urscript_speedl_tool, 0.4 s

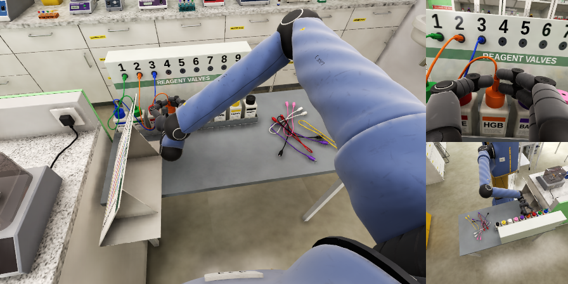R -185 545 682, -16 -2 99, 99 -1 16, 5, tips 0 -17 158, 15 8 160, -15 13 160. Base. Camera 1508, 0 77 64, 100 0 0

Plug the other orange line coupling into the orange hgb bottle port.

speedl(in_tool([-0.014, -0.003, 0.002, 0.00, 0.01, -0.06]), a=5)
rq_move(255)
set_thumb([0.000, 0.000, 0.000])
set_index([0.000, 0.000, 0.000])
set_middle([0.000, 0.000, 0.000])
set_base([0.000, 0.000, 0.000])
